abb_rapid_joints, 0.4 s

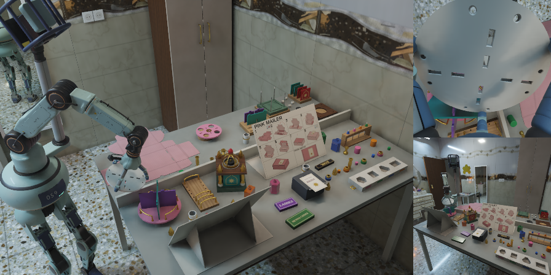R joints -22 38 85 -4 74 -84, 441 175 188, -33 -17 -93, -33 94 -5, 142, tips 0 -96 137, 84 49 136, -84 49 136. Torso joints 308. Base. Camera 1516 -661 1271, -49 67 -56, 83 56 -4
MoveAbsJ [-22.3,38.1,84.7,-3.6,74.0,-84.2], vmax, fine, tool0;
g_MoveTo 142.1;
Set_thumb [0.0,-95.6,137.3];
Set_index [84.4,49.4,136.3];
Set_middle [-84.5,48.7,136.1];
Set_torso [308.1];
Set_base [0.0,0.0,0.0];

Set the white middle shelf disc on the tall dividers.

MoveAbsJ [-21.5,42.9,75.6,-2.8,66.4,-85.5], vmax, fine, tool0;
Set_thumb [1.0,-80.5,143.6];
Set_index [60.6,36.7,147.1];
Set_middle [-62.2,37.6,146.2];
Set_base [-0.1,0.1,0.0];
